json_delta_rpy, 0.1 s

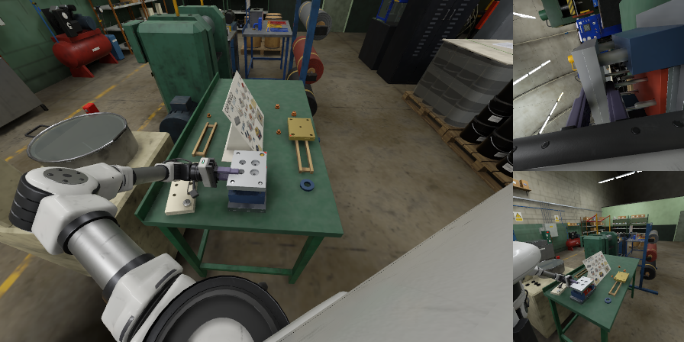R 670 -158 115, -49 -87 -1, 1 1 -100, 22. Base. Head -26 47. Camera 243 -35 605, 62 -30 -73, -43 -90 0

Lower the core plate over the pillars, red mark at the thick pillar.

{"arm": {"position": {"x": 0.2, "y": -1.1, "z": -4.4}, "grip": 0.00}}
